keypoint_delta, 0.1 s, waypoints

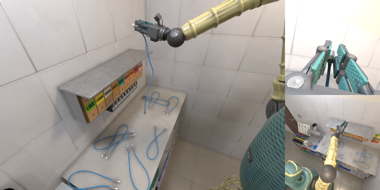R -20 109 823, -77 -16 62, 63 0 78, 16. Base. Camera 919, -1 57 82, 100 2 0

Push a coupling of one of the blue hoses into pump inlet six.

R499500499511502514492502489 B500500500
